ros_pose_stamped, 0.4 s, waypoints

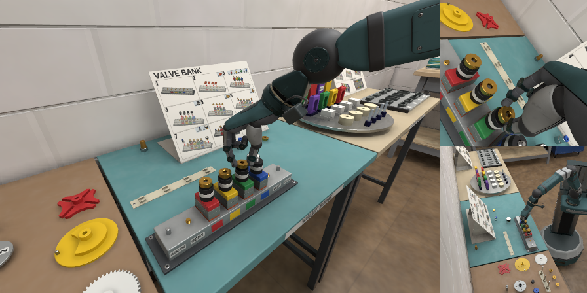R 540 -414 121, 0 0 -100, 74 -67 0, 5, tips 4 32 125, 24 59 126, 6 45 69. Base. Camera 659 -55 360, -17 -86 -47, -98 21 -2
pose: {position: {x: 0.5398, y: -0.4138, z: 0.1212}, orientation: {x: -0.913, y: -0.407, z: 0.002, w: 0.001}}
gripper: {position: 0.0047}
thumb: {thumb_x: 0.0044, thumb_y: 0.0321, thumb_z: 0.1249}
index: {index_x: 0.0243, index_y: 0.0588, index_z: 0.1256}
middle: {middle_x: 0.0063, middle_y: 0.0448, middle_z: 0.0692}
base: {forward: 0.0000, left: 0.0000, turn_left: 0.000}

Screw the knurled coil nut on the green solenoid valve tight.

pose: {position: {x: 0.5395, y: -0.4140, z: 0.1209}, orientation: {x: -0.913, y: -0.407, z: 0.002, w: 0.001}}
gripper: {position: 0.0000}
thumb: {thumb_x: 0.0175, thumb_y: 0.0385, thumb_z: 0.1227}
index: {index_x: 0.0166, index_y: 0.0525, index_z: 0.1236}
middle: {middle_x: 0.0063, middle_y: 0.0447, middle_z: 0.0683}
base: {forward: -0.0011, left: 0.0000, turn_left: 0.000}
